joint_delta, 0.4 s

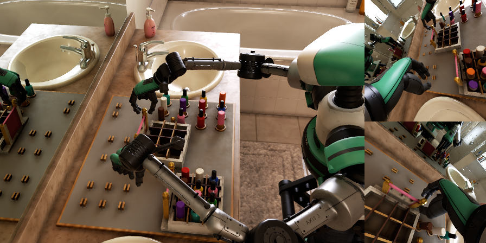R joints 79 38 -56 87 45 -80 42, 661 -188 128, 5 -1 -100, 100 -4 5, 26, tips 15 26 124, 23 67 125, 6 67 125, -10 41 62, -21 39 56. L joints 95 47 -64 78 101 -79 -30, 600 197 205, 0 -1 -100, -50 87 -1, 14, tips 15 -32 124, 24 -61 125, 6 -61 126, -10 -40 66, -21 -40 59. Torso joints 211. Base. Camera 391 873 972, 10 -76 -64, -99 -12 -1

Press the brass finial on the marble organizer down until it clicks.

R527492513492514470487499t500500500i500499500m500500500r500500503l500500503 L500500500500500500500499t500500500i500500500m500500500r500500499l500500499 B500500500
